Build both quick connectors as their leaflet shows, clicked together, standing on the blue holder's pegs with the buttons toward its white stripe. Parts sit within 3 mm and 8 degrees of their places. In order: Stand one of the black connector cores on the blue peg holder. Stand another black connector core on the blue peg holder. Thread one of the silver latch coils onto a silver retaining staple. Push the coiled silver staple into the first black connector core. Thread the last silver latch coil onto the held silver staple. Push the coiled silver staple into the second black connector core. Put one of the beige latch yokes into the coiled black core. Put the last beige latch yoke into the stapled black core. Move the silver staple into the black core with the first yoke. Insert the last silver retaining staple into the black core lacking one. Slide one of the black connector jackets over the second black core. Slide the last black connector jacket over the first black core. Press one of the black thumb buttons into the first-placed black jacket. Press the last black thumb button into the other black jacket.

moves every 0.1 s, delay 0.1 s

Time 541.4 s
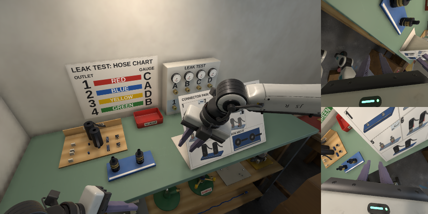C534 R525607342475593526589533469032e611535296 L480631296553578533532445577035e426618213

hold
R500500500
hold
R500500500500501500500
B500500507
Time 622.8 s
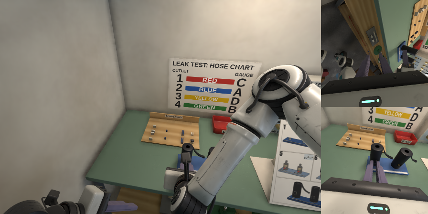C535 R526627339515558580598500481012e560536314 L479629296553578533532445577035e425617212

R500501501
R500501499
R500501499
R500501498
R500501497
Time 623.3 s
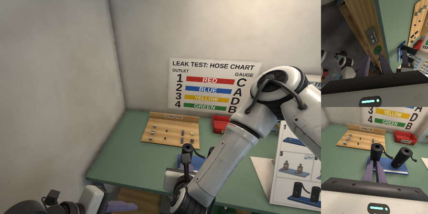C535 R526628338515557581598500481012e560536313 L479629296553578533532445577035e425617212

hold
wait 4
R500500500
R500500501499500500514
R500500501499500500507
hold
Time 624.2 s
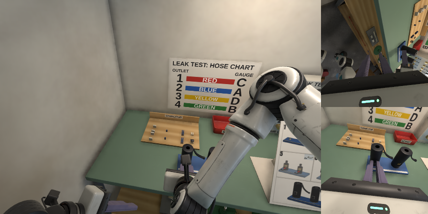C535 R525628338515557580598500481012e560536313 L479629296553578533532445577035e425617212

hold
hold
hold
hold
hold
R499495492
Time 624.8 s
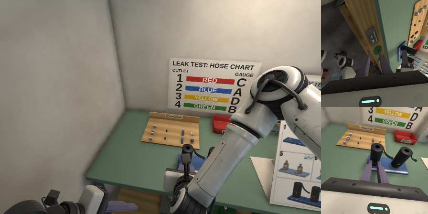C535 R525628338515558580598500481019e560536313 L479629296553578533532445577035e425617212

R498491485500501501500
R498488485499503503500
R501486488496505506500
R505484491494507509500
R509483492493509511500
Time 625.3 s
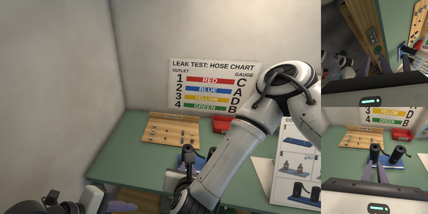C535 R525620331515563576596507475019e564531313 L478629295553578534532445577035e425616211

R513481494492510512500
R516479496491511512500
R520479499491511512500
R522479501492510512500
R523478502492510512500
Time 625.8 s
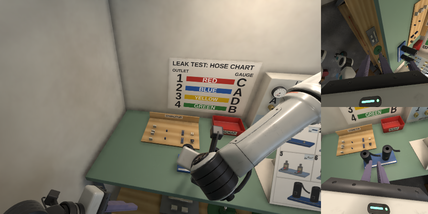C535 R534609329513578562586523454019e590522304 L478629295553578534531445577035e425616211

R524478504492511511500
R524479506492511511500
R524480508492510512500
R523482510492510513500
R523484511491511512500
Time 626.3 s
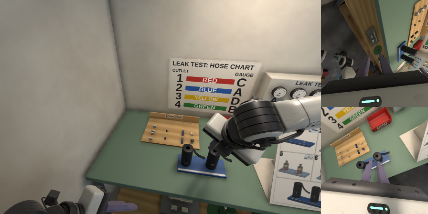C535 R547597333504588547568532434019e617523285 L478629295553578534532445577035e425616211

R521485512491511512500
R519486513492511512500
R516489514492510512500
R514491515492510511500
R512494517492511511500
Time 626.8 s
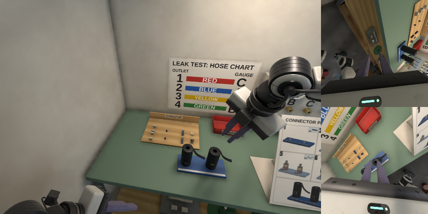C535 R557591339491594533547533418019e625528276 L479629296553578533532445577035e425617212

R509497518492511512500e500498499
R506501523492511512500
R502505528492510512500
R495513532492510512500
R487520533492511512500
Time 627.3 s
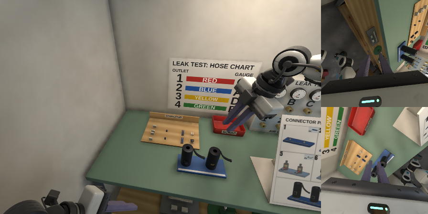C535 R560593354473594520519525405019e623527280 L479629296553578533532445577035e425617212

R479526531492511512500
R474531529493510511500
R470535526493510511500
R469536522493510512500
R470536517493510512500
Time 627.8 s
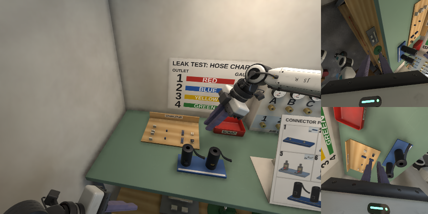C535 R548608368458590512498513401019e612531293 L479629296553578533532445577035e425617212

R474535513493510511500
R482529508495509509500
R490523503496506507500
R495521500498503504500
R498520500e496509502
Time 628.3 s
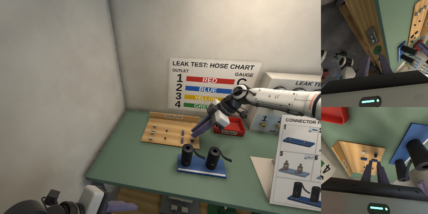C535 R537625373444582510482500402019e602545301 L479629296553578533532445577035e425617212

R500512500e498504501
R500504500
hold
hold
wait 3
R500505500
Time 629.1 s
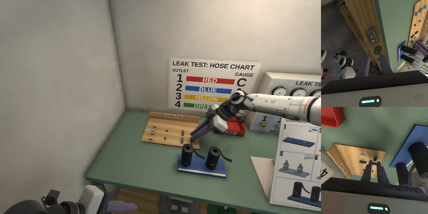C535 R537628373444582511482500402019e602546301 L479629296553578533532445577035e425617212

R500510499
R500510499
R500505500
hold
hold
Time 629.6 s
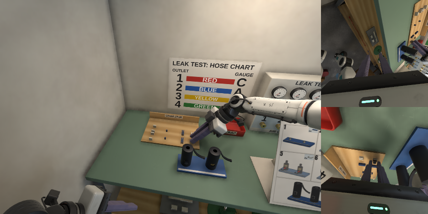C535 R537632373444582510482500402019e601548301 L479629296553578533532445577035e425617212

R500500500500500500495
hold
R500500500500500500495
hold
R500500500500500500496
hold
R500500500500500500496
hold
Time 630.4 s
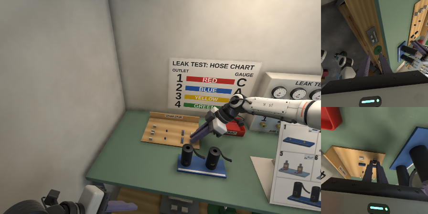C535 R537632373444582510482500402013e601548302 L479629296553578533532445577035e425617212

R500501500500500500497
hold
R500501500500500500497
R500501500500500500497
R500501500500500500497
R500501500500500500497
R500501500500500500497
R500499500500500500497
R500494500500500500497
R500488500501500500497
R501486500502498498497
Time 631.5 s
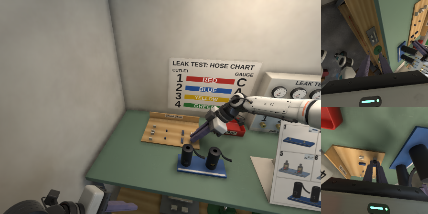C535 R537629373444582511482501402012e602546301 L479629296553578533532445577035e425617212

R501487500504495496497
R501487499506493494497
R502486498508491492497
R502485497509489491497e502480498
R502484495510488490497e504479496
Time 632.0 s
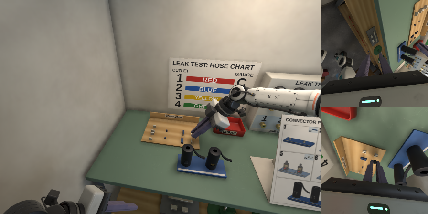C535 R538622372452586514495513401012e604541300 L479629296553578533532445577035e425617212

R503484493510488490497
R504484492509489490497
R503484491509489490497
R503484489510488490497
R504484487510488490497
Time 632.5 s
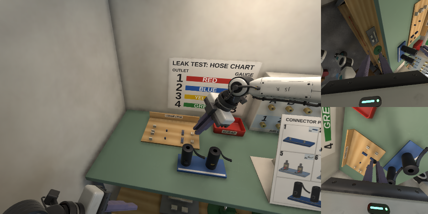C535 R540612367466591523523532408012e608529296 L479629296553578533532445577035e425617212

R504484485509488490497
R504484484509489490504
R503484482509489490500
R504484480510489490500e514500487
R504484479510488490500e515502486
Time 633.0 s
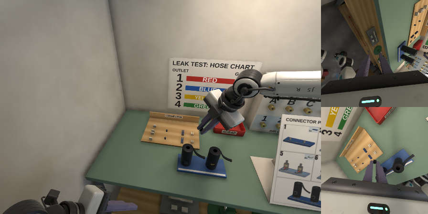C535 R541603358478591534550541423012e614525289 L478628295553578534531445577035e425616211

R504484478509488490500e513498486
R504485477509489490500e512498486
R504486476509490491500e511498486
R503487477508490492500
R503489480506491493500
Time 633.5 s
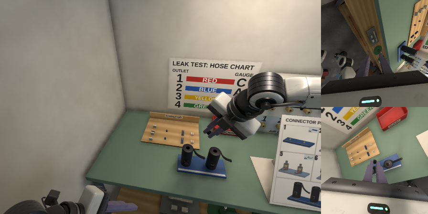C535 R543595345485587547571543444012e620525281 L478629295553578534532445577035e425616211

R503491484505494494500
R501495491503497496500
R500499497
hold
hold
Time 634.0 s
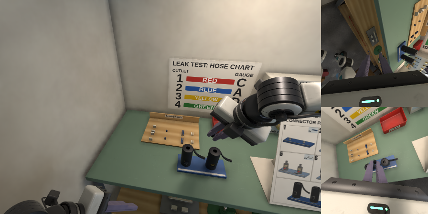C534 R544592341487586550577541450012e622525279 L478629295553578534532445577035e425616211

B500500499
B500500491
B500500476
L501500500 B500500459
R502500499 B500500446
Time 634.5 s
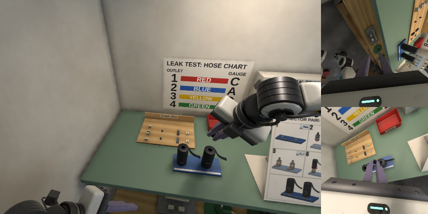C535 R547593340488586550576541449012e623525279 L481629296554578532533445577035e425617212

B500500438
B500500435
L501500500 B500500436
B500500441
B500500451
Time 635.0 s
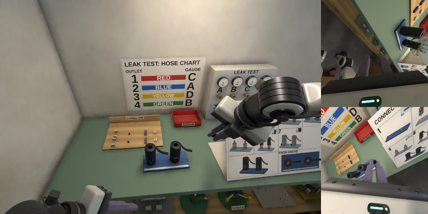C534 R549593341489586551574541447012e624526276 L481629299555578531535445576035e424617218

L499500500 B500500466
R499500500 B500500483
hold
R498500501 L499500500
hold
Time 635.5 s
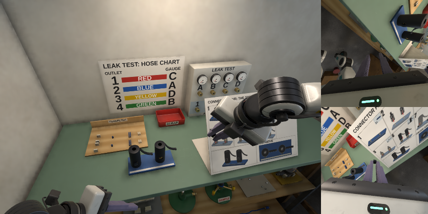C534 R544592343487586550577541450012e622525281 L479629297553578534532445577035e425616214

R500500500
hold
hold
R498501500
R490509498502498498500
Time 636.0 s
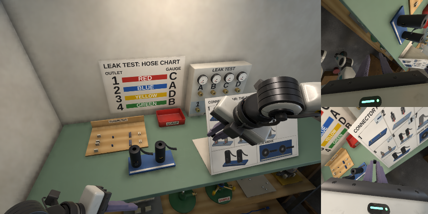C534 R544592343487586550577541450012e622525281 L479629297553578533532445577035e425616214

R480517495504495496500
R471524493506493494500
R465529492508491493500
R462531492509490492500
R462531491509489491500e446505540
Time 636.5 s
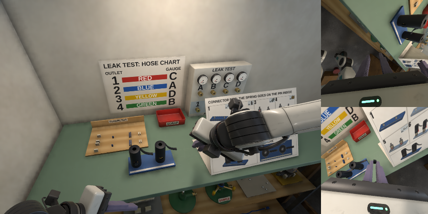C534 R530604340490581557586537464012e610523294 L479629297553578533532445577035e425616214

R464529492509488491500
R466526493510488491500
R471523494510488491500
R474520495510488490500
R478516496510489490500
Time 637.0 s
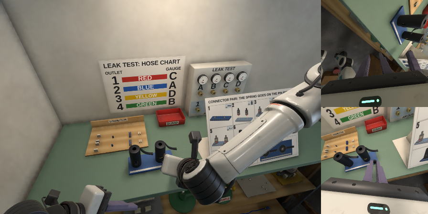C534 R510620335489570570597522493012e576532313 L479629297553578533532445577035e425616214

R481513496510489491500
R486510498510488491500
R490507500509488490500
R494504501508490491500
R496503504506493493500
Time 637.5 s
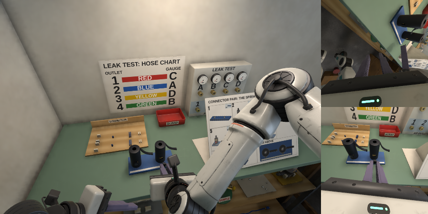C534 R503624335485560579599505515012e562537315 L479629297553578533532445577035e425616214

R497506510503496497500
R497508515
R498505511500500500500
hold
hold
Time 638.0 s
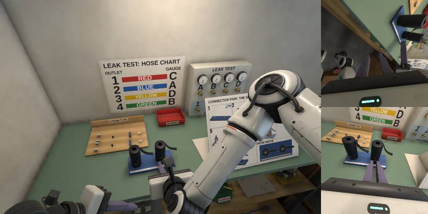C534 R502627340484557581598500520012e559538315 L479629297553578533532445577035e425616214

hold
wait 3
R500500502
R500500505
R499500506
R499501505
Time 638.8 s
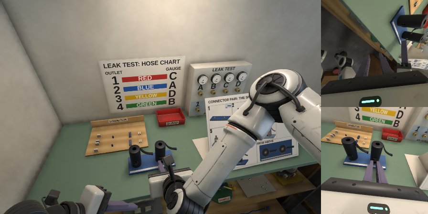C534 R502627341484557581598500520012e559537315 L479629297553578533532445577035e425616214

R499501504
R500500503
R500500502
hold
hold
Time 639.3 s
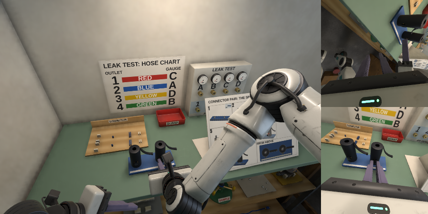C534 R501627343484557581598500520012e560537315 L479629297553578533532445577035e425616214

hold
R499500501
R499500502
R499499503
R499499504
R500500504
R500500503501500500500
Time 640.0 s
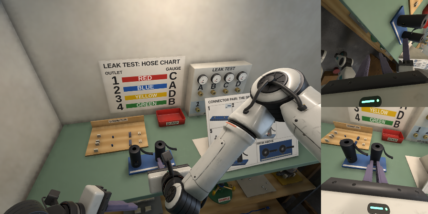C534 R501627344484557581598500520012e560537315 L479629297553578533532445577035e425616214

R500500504
R499500505
hold
hold
hold
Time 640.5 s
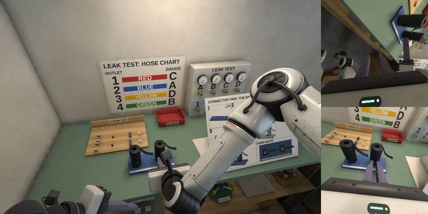C534 R501627345484556581598500520012e560537316 L479629298553578534532445577035e425616214

R500501502
R500501501
R501501499
R501501498
hold
R500501498
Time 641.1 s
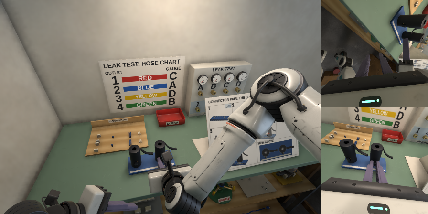C534 R501627344484556581598500520012e560537315 L479629297553578533532445577035e425616214

R500501498
hold
hold
R500500499
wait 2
R500500500
R500500501499500500515
R500500501499500500507
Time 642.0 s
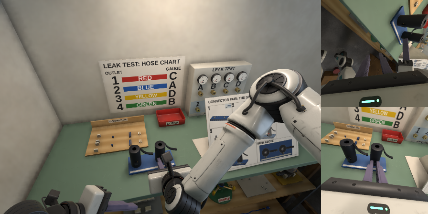C534 R501627344484556581598500520012e559537315 L479629297553578533532445577035e425616214

hold
R500500500500500500500
hold
hold
hold
hold
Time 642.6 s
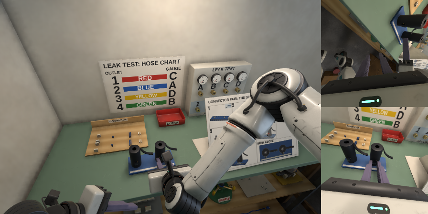C534 R501627344484556581598500520019e560537315 L479629297553578533532445577035e425616214

R501499494
R502496488e496496500
R503487485
R504478487500500500522
R503471490
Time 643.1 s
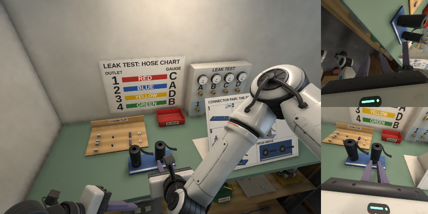C534 R502622338483557581598500520019e560533315 L479629297553578533532445577035e425616214

R501469493
R501472496
R501477497
R500487498
hold
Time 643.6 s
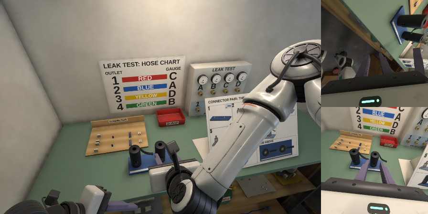C534 R503608335484557581598500520041e563523314 L479629297553578533532445577035e425616214

hold
hold
hold
hold
hold
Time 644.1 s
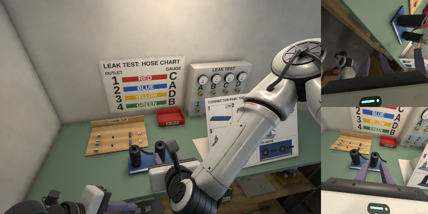C534 R503608336484557581598500520041e563524314 L479629297553578533532445577035e425616214

hold
hold
hold
hold
hold
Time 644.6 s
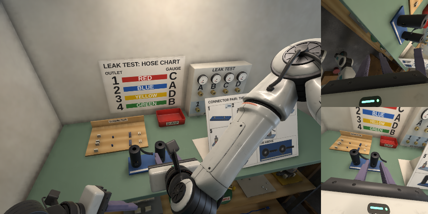C534 R503609336484557581598500520041e563524314 L479629297553578533532445577035e425616214

done
